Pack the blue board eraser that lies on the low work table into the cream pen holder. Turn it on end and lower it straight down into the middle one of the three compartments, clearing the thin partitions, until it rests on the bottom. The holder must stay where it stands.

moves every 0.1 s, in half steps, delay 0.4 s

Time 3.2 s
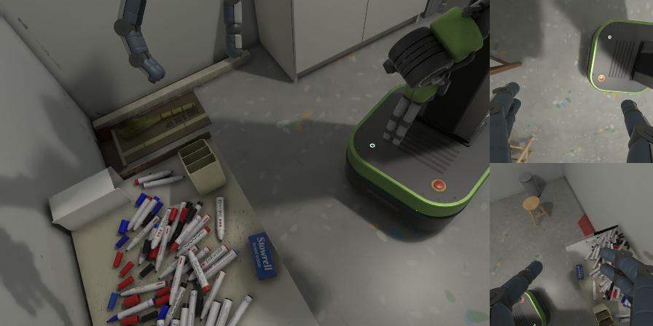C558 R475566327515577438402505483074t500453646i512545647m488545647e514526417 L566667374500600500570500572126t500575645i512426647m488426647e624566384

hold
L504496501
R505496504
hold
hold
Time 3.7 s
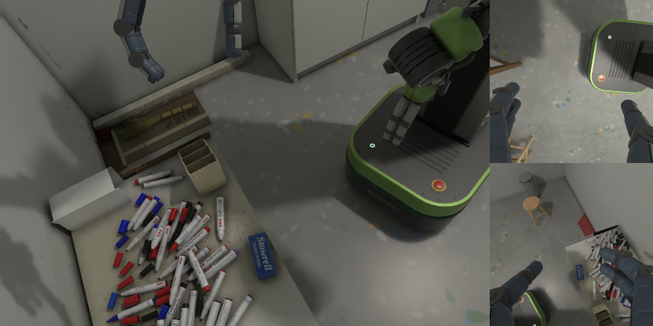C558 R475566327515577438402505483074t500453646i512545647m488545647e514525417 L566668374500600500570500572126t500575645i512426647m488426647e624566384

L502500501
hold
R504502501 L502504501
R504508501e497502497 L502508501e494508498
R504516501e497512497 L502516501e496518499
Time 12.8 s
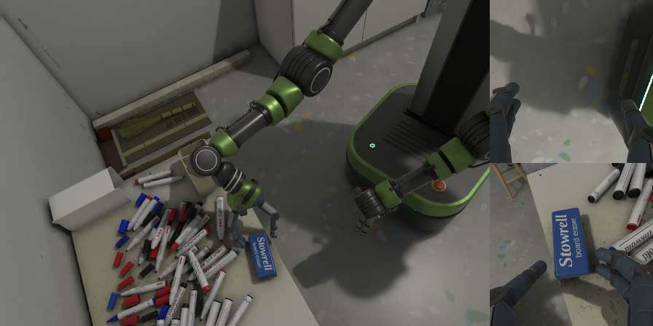C558 R474717328515576437402505483063t500459646i512539647m488539647e513668417 L567811374500600500570500572126t500575645i512426647m488426647e624709384

hold
Rt500504500i500495500m500495500
Rt500505500i500495500m500495500
hold
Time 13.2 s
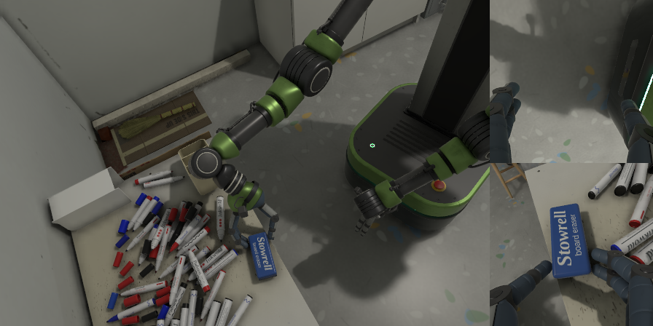C558 R474719327515576437402505483052t500465645i512535646m488535646e513667417 L567811374500600500570500572126t500575645i512426647m488426647e624709384

Rt500504500i500496500m500496500
Rt500505500i500495500m500495500
Rt500500501m500500501
Rt500501500i500500501
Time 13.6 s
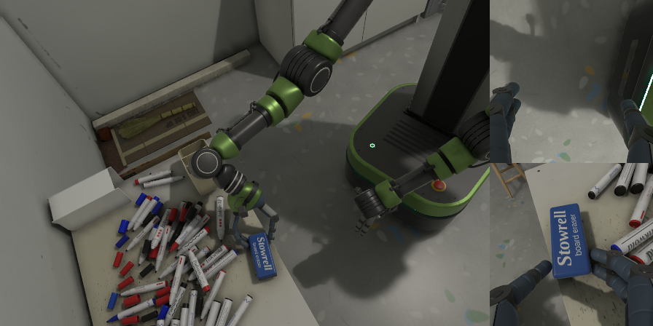C558 R474719327515576437402505483049t500467645i512533646m488533646e513667417 L567811374500600500570500572126t500575645i512426647m488426647e624709384

Rt500505499i500498500m500497499
Rt500510498i500495499m500493499
Rt500512497i500491498m500491498
R501492498499500502500t500510497
R499480489496496507500t500511497i500490498m500490498
R498464480491494514500
R498450476484490522500t500510498
R495442477479486529500
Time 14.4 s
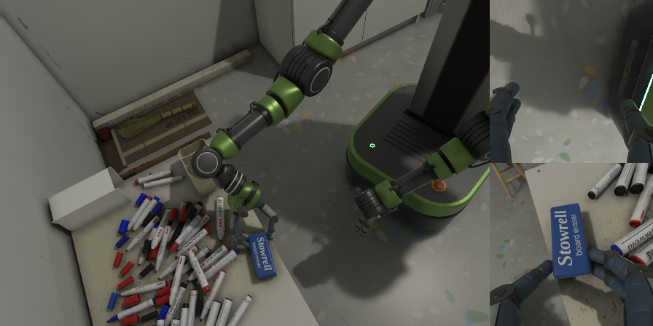C558 R474719327515576437402505483044t500470645i512530647m488531647e513667417 L567811374500600500570500572126t500575645i512426647m488426647e624709384

R493438478478484535500
R489436483476482538500
R489438488476480540500
R489442496476480540500
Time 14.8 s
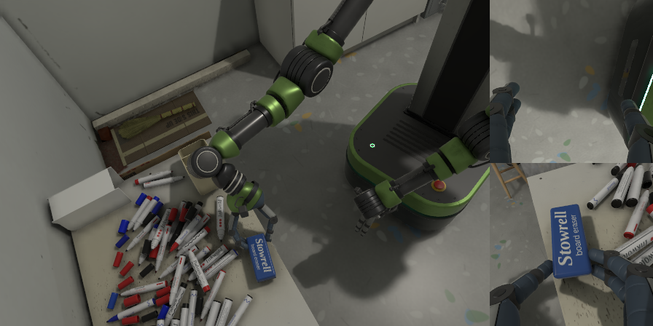C558 R473714325512575434402498481043t500470645i512530647m488531647e514668416 L567811374500600500570500572126t500575645i512426647m488426647e624709384

R487446500476480540500
R486448504477480541500
R485452507479478542500
R484452509481478544500
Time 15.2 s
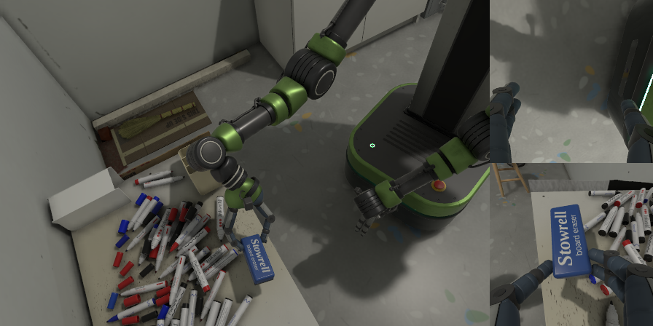C558 R472704322504567426407476473043t500470645i512530647m488531647e516671417 L567811374500600500570500572126t500575645i512426647m488426647e624709384

R485454514481478544500
R483456518483478543500
R483456519483478543500
R482456521485478543500
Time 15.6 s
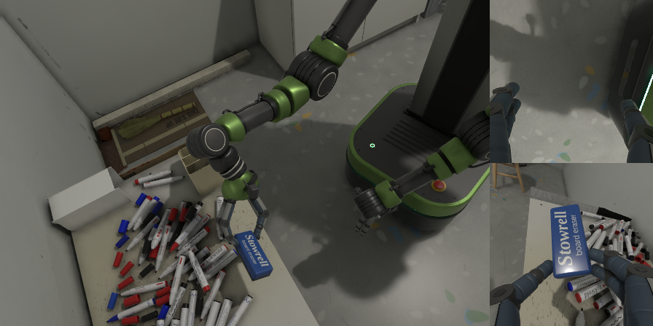C558 R469696321499557418419452467043t500470645i512530647m488531647e517674419 L567811374500600500570500572126t500575645i512426647m488426647e624709384

R483458524485478543500
R480460527487476544500
R479460531489476545500
R478460535491474544500
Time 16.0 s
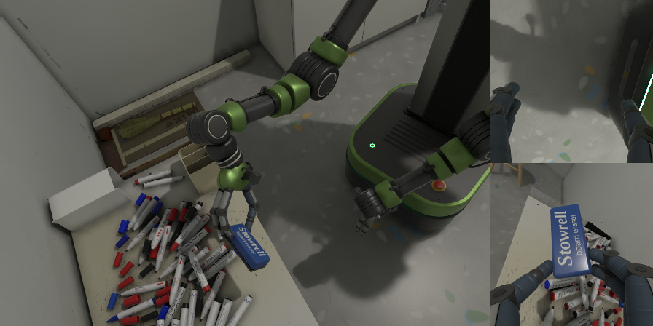C558 R466689324496548413438431464043t500470645i512530647m488531647e518677421 L567811374500600500570500572126t500575645i512426647m488426647e624709384

R478460535491474544500
R477462536492474542500
R476464540494472542500
R475464542496472543500
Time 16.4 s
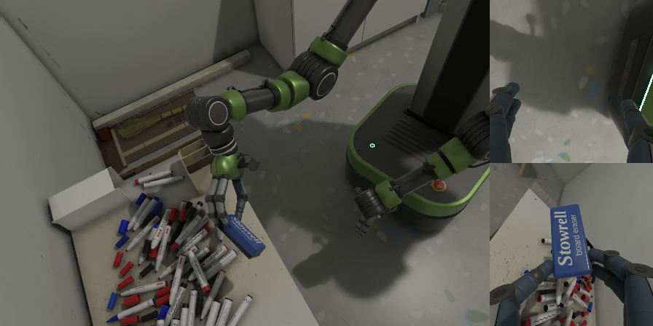C558 R463682328497541409462415463043t500470645i512530647m488531647e518679423 L567811374500600500570500572126t500575645i512426647m488426647e624709384

R474464544496470543500
R474466546496470541500
R475468548496470541500
R472468550499468540500
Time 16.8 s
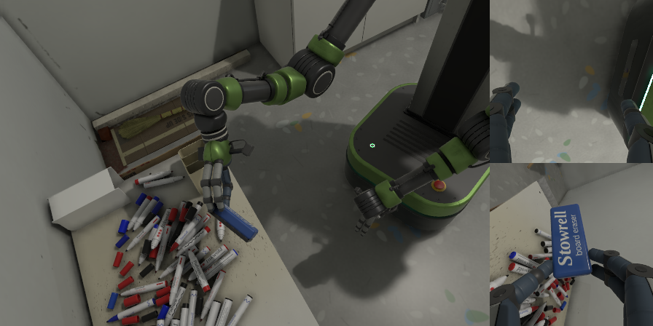C558 R459676334502537407489408463043t500470645i512530647m488531647e516679426 L567811374500600500570500572126t500575645i512426647m488426647e624709384

R472470550499468540500
R472472552502466539500
R473474554500466538500
R473476554500464538500
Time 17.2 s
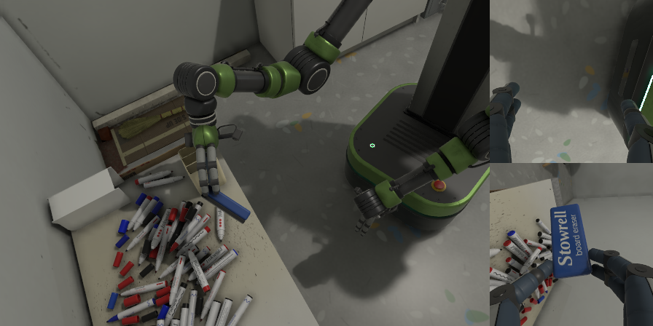C558 R454671341509536407517408466043t500470645i512530647m488531647e513679429 L567811374500600500570500572126t500575645i512426647m488426647e624709384

R473478554500464536500
R473480554500464536500
R473482554500464536500
R473486554498462535500
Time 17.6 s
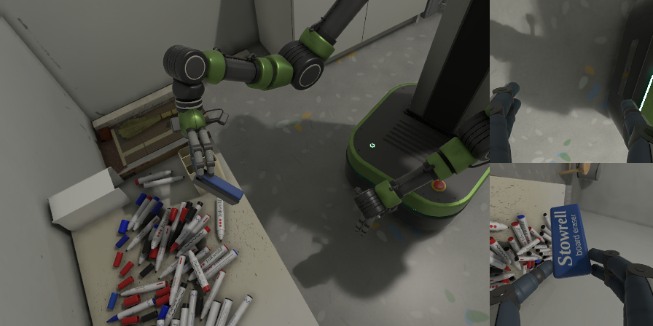C558 R450666349518539410543414471043t500470645i512530647m488531647e509676432 L567811374500600500570500572126t500575645i512426647m488426647e624709384

R475486553498462535500
R475490553498464537500
R476492551496464537500
R476494551496464537500
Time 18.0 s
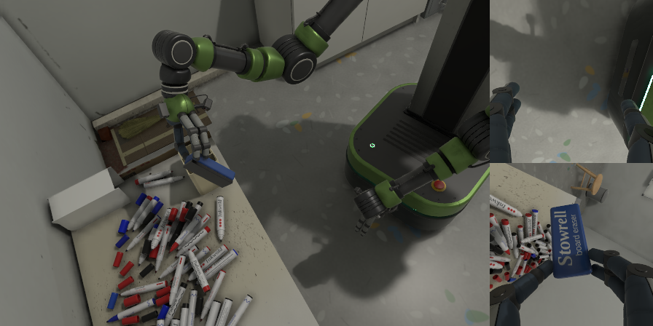C558 R445664358528544415564425482043t500470645i512530647m488531647e505674435 L567811374500600500570500572126t500575645i512426647m488426647e624709384

R479496550496464537500
R479498548493466538500
R481502544493468540500
R481504542493468540500
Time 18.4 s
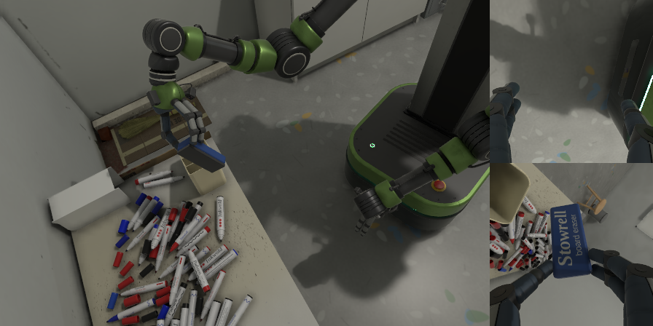C558 R441662367535550421580440498043t500470645i512530647m488531647e502672439 L567811374500600500570500572126t500575645i512426647m488426647e624709384

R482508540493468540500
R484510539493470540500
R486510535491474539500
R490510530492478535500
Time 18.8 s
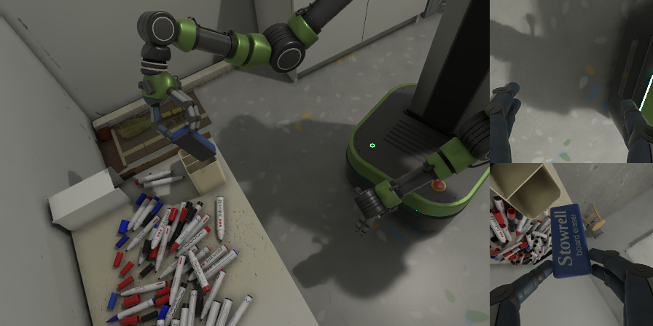C558 R437662375540555427589458517043t500470645i512530647m488531647e499671444 L567811374500600500570500572126t500575645i512426647m488426647e624709384

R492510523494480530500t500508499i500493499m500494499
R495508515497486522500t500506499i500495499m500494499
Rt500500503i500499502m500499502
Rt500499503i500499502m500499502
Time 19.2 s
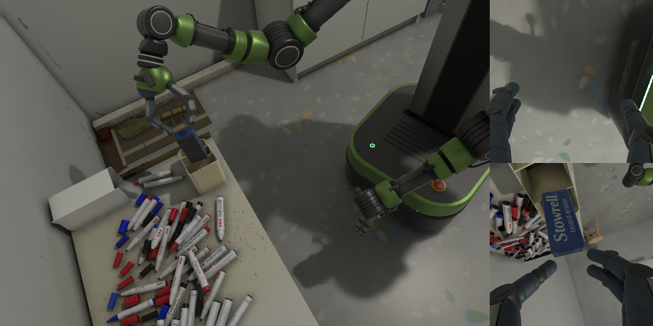C558 R434664381539561431592480534031t500476644i512525646m488525645e499672447 L567811374500600500570500572126t500575645i512426647m488426647e624709384

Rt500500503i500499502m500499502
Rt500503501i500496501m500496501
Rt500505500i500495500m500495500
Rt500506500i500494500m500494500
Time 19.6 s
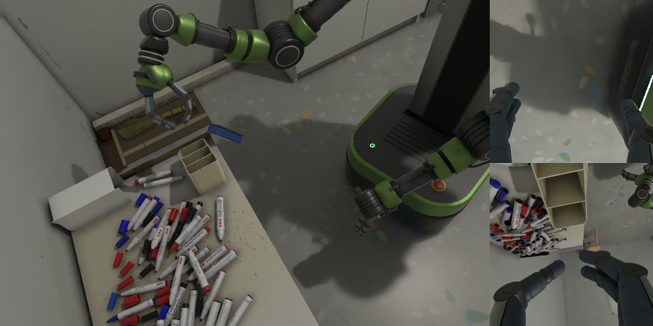C558 R433666384536565433590494542018t500483643i512518645m488519645e500674450 L567811374500600500570500572126t500575645i512426647m488426647e624709384

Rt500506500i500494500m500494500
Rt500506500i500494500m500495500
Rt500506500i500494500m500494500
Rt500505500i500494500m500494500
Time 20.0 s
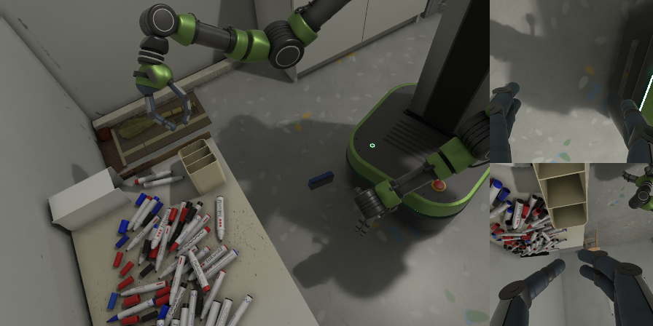C558 R433666385536565433590494542015t500484646i512516647m488517647e500674450 L567811374500600500570500572126t500575645i512426647m488426647e624709384

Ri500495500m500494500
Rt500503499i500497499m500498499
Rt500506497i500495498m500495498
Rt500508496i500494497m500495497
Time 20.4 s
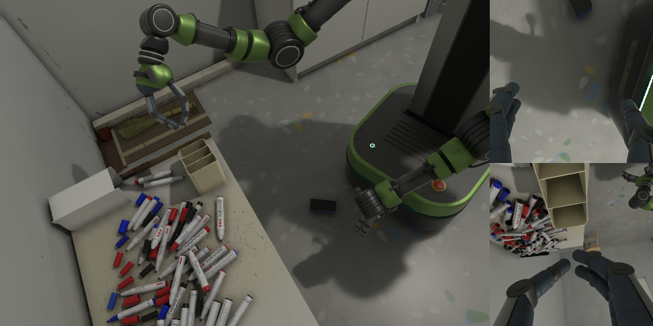C558 R433666385536565433590494542001t500491646i512509647m488511647e500674450 L567811374500600500570500572126t500575645i512426647m488426647e624709384

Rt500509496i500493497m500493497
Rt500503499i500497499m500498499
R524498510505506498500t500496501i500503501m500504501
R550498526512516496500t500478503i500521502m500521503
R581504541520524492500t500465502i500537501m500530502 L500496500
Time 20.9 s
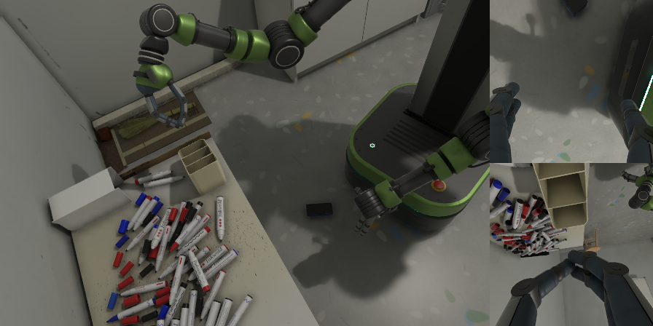C558 R433666385536565433590494542000t500497644i512504646m488505646e500674450 L567811374500600500570500572126t500575645i512426647m488426647e624709384

R601512550525532489500t500464500i500532500m500533500 L502494501
R610528550526536486500t500475498i500525498m500525498 L502492501
R613542552527538484500 L502492501
R611560547527540484500 L500492500
R608574543525540483500 L500490500
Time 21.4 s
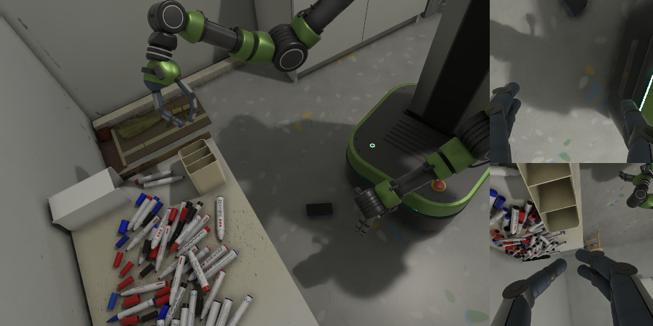C558 R439666388532568434593490536024t500479647i512520648m488520648e503679450 L567811374500600500570500572126t500575645i512426647m488426647e624709384

R601590537523540483500 L500488500
R595600533521538482500 L502488501
R586610527521538482500 L500486500
R579616523519536481500 L500486500
